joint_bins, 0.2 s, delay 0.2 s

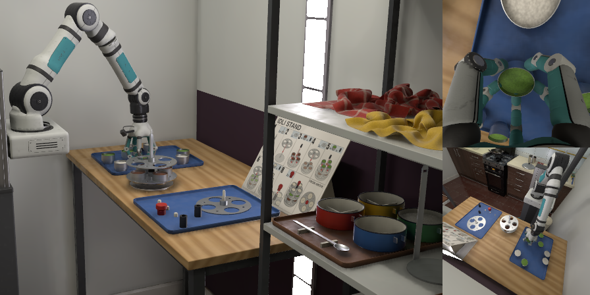R joints -17 32 116 -6 33 -40, 515 123 41, 1 -6 -100, 47 88 -5, 51, tips 0 -34 146, 32 -11 146, 20 27 146, -20 27 146, -32 -10 146. Torso joints 724. Base. Camera -348 -2233 707, 45 86 -24, 89 -46 2

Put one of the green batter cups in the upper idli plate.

142 108 140 129 135 113 59 128 128 128 128 128 128 128 128 128 128 128 128 128 128 128 128 128 128 128
